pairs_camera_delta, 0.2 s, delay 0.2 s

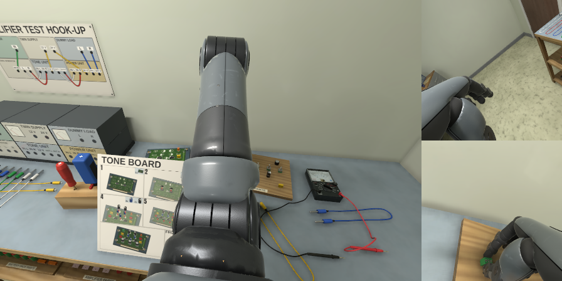R 73 86 867, 1 79 62, 68 -46 57, 0, tips 16 37 123, 24 57 125, 6 44 67, -13 40 59. L -531 337 -87, 0 81 58, 99 7 -10, 96, tips 17 13 122, 29 -106 123, 6 -107 125, -18 -107 121. Base. Head -83 35. Camera 608, 0 -81 -58

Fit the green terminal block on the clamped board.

R: position x=-13 y=-33 z=-30 rotation rx=+0.0 ry=-2.4 rz=-1.7 grip=+1 thumb thumb_x=+2 thumb_y=+4 thumb_z=-1 index index_x=-1 index_y=-5 index_z=-2 middle middle_x=+0 middle_y=+1 middle_z=-3 ring ring_x=+0 ring_y=+1 ring_z=-1 | L: position x=+0 y=+0 z=+0 | base forward=+0 left=+0 turn_left=+0.0 | head pan=+0.1 tilt=+0.0
